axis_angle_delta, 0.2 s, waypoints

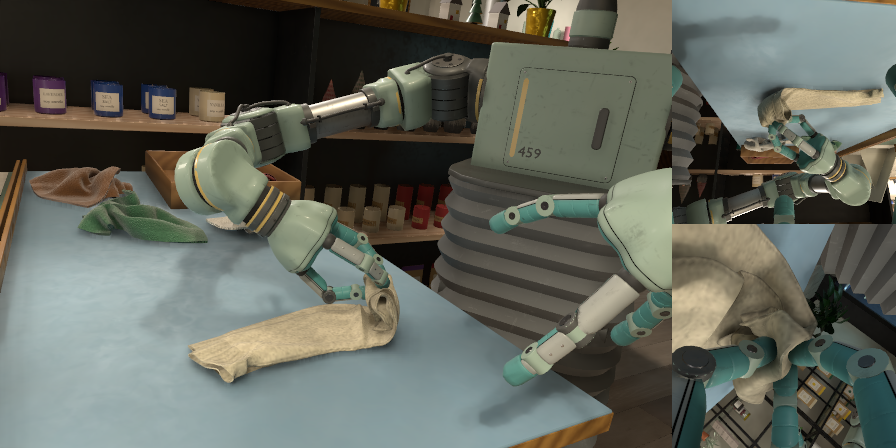R 429 -145 67, -47 73 -49, -27 41 87, 7, tips 0 -13 145, 9 6 144, -8 6 144. L 556 66 152, -30 -57 -77, 94 -6 -32, 142, tips 0 82 147, 71 -41 147, -71 -41 147. Base. Camera 996 91 320, -85 -45 -28, -50 86 10

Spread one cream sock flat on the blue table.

right position: 0.4 -0.6 -0.1; rotation: 0.28 0.21 0.94 1.6; gripper: 0.0; thumb: 0.0 0.7 -0.3; index: -0.8 -0.5 -0.4; middle: 0.9 -0.6 -0.5
left position: 0.0 0.0 0.0; rotation: -0.99 0.07 -0.12 0.1
